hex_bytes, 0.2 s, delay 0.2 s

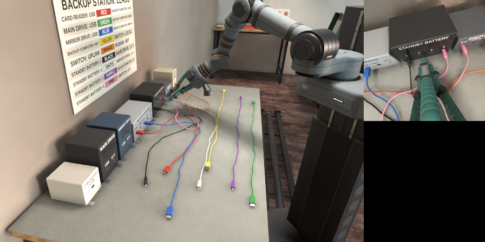R -48 471 1188, -73 67 17, -12 -37 92, 13. Base. Camera 552, 1 45 89, 100 -1 0

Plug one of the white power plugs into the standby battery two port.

7D379D8B580A7E67FAFF5800800800
